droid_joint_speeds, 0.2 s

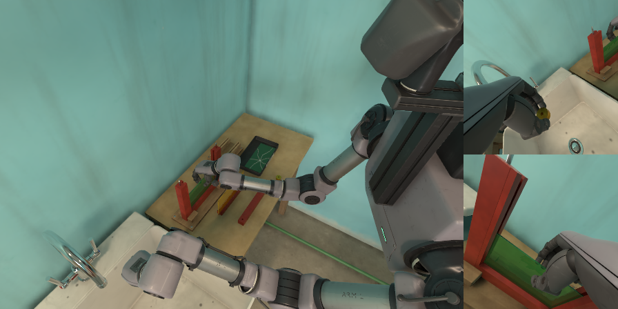R joints 16 2 81 -17 -54 28, 602 -333 912, 16 -4 -99, 91 -38 16, 21, tips 15 29 124, 22 65 125, 5 64 125, -11 40 65, -27 38 59. L joints 38 -12 88 5 -92 -23, 633 137 1084, 0 0 -100, -87 50 0, 19, tips 16 -33 124, 22 -67 126, 5 -66 125, -12 -43 56, -28 -40 51. Torso joints 563. Base. Camera 392 379 1828, 8 -70 -71, -99 -12 1

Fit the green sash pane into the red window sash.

[0.00, 0.00, 0.00, 0.00, 0.00, 0.00, 0.79, 0.000, 0.000, 0.000, 0.000, 0.000, 0.000, 0.000, 0.000, 0.000, 0.000, 0.000, 0.000, 0.000, 0.000, 0.000, 0.00, 0.00, 0.00, 0.00, 0.00, 0.00, 0.96, -0.005, 0.003, 0.005, 0.000, 0.000, 0.000, 0.000, 0.000, 0.000, 0.000, 0.000, 0.000, 0.000, 0.000, 0.000, 0.000, 0.000, 0.000, 0.00]
